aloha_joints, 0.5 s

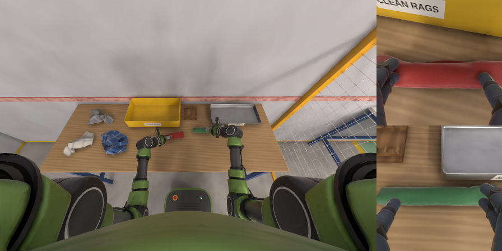R joints 5 -5 105 44 -74 62, 569 -182 100, 64 -1 -77, 7 -99 7, 118, tips 0 -68 146, 12 67 147, -12 67 147. L joints 4 -12 103 41 -62 69, 522 200 41, 57 12 -81, 13 -99 -6, 118, tips 0 68 145, 12 -67 147, -12 -68 146. Torso joints 740. Base. Head 0 58. Camera 100 0 881, 53 0 -85, 0 -100 0
[0.072, -0.204, 1.795, 0.714, -1.080, 1.202, 0.94, 0.000, 0.068, 0.145, 0.012, -0.067, 0.147, -0.012, -0.068, 0.146, 0.085, -0.082, 1.824, 0.770, -1.289, 1.084, 0.93, 0.000, -0.068, 0.146, 0.012, 0.067, 0.147, -0.012, 0.067, 0.147, 0.740, 0.000, 0.000, 0.000, -0.001, 1.014]

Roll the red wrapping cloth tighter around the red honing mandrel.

[0.071, -0.208, 1.817, 0.707, -1.094, 1.214, 0.93, 0.000, 0.068, 0.146, 0.012, -0.066, 0.147, -0.012, -0.066, 0.147, 0.085, -0.082, 1.825, 0.770, -1.290, 1.084, 0.93, 0.000, -0.068, 0.146, 0.012, 0.067, 0.146, -0.012, 0.067, 0.147, 0.740, 0.000, 0.000, 0.000, -0.001, 1.013]
